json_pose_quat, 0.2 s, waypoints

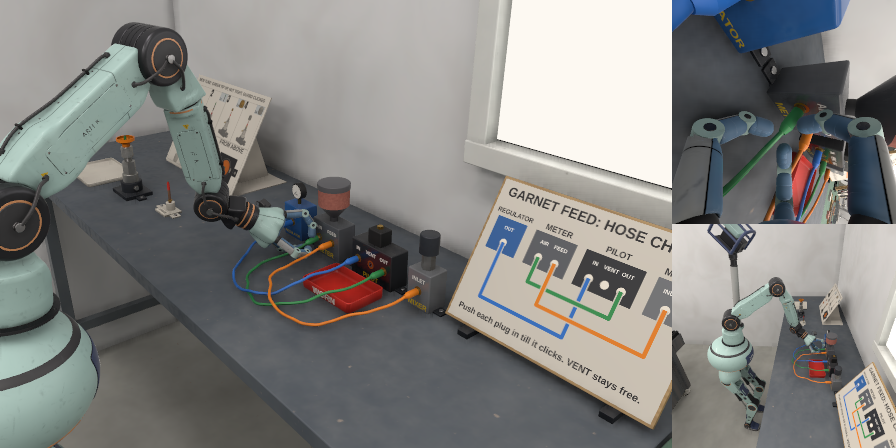R 594 78 881, 79 -30 -54, 16 -74 65, 29, tips 0 -21 133, 22 12 134, -18 11 133. Base. Camera -89 -1036 1533, 51 75 -42, 83 -56 0
{"arm": {"position": [0.594, 0.078, 0.881], "rotation": [0.280, 0.847, 0.224, 0.392], "gripper": 0.029, "thumb": [0.000, -0.021, 0.133], "index": [0.022, 0.012, 0.134], "middle": [-0.018, 0.011, 0.133]}, "base": [0.000, 0.000, 0.000]}

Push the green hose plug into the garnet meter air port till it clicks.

{"arm": {"position": [0.593, 0.074, 0.877], "rotation": [0.269, 0.873, 0.104, 0.394], "gripper": 0.026, "thumb": [0.000, -0.021, 0.132], "index": [0.017, 0.010, 0.132], "middle": [-0.019, 0.011, 0.132]}}
